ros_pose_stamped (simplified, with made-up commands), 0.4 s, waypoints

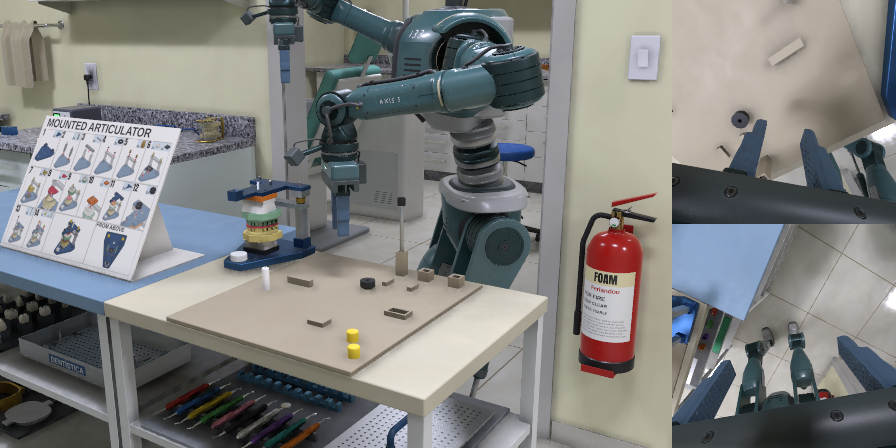R 398 -124 1191, 0 0 -100, 0 -100 0, 110. L 314 393 967, 0 0 -100, 10 -99 0, 38. Base. Camera 416 1707 1332, -7 -96 -26, -100 8 -2
right_pose: {position: {x: 0.3977, y: -0.1236, z: 1.1913}, orientation: {x: -1.000, y: 0.000, z: 0.000, w: 0.001}}
right_gripper: {position: 0.1100}
left_pose: {position: {x: 0.3141, y: 0.3926, z: 0.9665}, orientation: {x: 0.999, y: 0.052, z: -0.001, w: 0.001}}
left_gripper: {position: 0.0376}
base: {forward: 0.0000, left: 0.0000, turn_left: 0.000}

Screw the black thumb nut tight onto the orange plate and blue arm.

right_pose: {position: {x: 0.3977, y: -0.1237, z: 1.1912}, orientation: {x: -1.000, y: 0.000, z: 0.000, w: 0.000}}
left_pose: {position: {x: 0.2728, y: 0.4516, z: 0.9171}, orientation: {x: 0.997, y: -0.083, z: -0.002, w: -0.001}}
